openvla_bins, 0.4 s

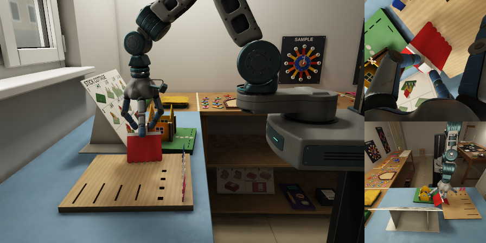R -130 9 870, 1 94 33, -99 5 -11, 33, tips 0 -26 158, 124 0 138, 0 26 158, -124 0 139. Base. Camera 382, -1 -96 -29

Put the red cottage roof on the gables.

128 131 129 128 128 128 42 128 132 128 128 128 128 128 123 128 128 128 128 128 128 128
